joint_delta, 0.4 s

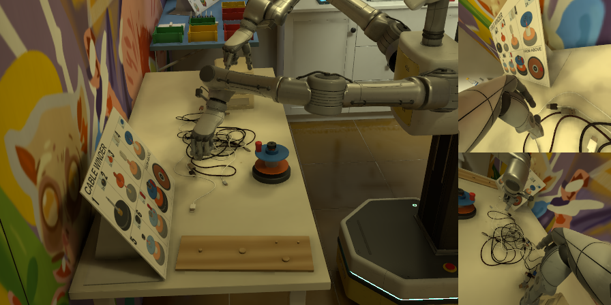R joints 114 63 -99 107 96 -45 35, 684 -119 200, 0 1 -100, 81 58 0, 73, tips 9 -10 133, 16 110 135, 7 47 80, -11 43 71. L joints 92 40 -82 53 -116 90 -89, 802 243 62, 1 -1 -100, -49 -87 0, 8, tips 17 -34 122, 18 -69 124, 7 -47 80, -11 -44 71. Torso joints 479. Base. Camera 707 1554 838, 1 -86 -50, -100 1 -3

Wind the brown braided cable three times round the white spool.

R500500500499500500500501t500500500i500501500m501500500r500500500 L487499497499496485500501t499500499i500500500m500500500r500500500
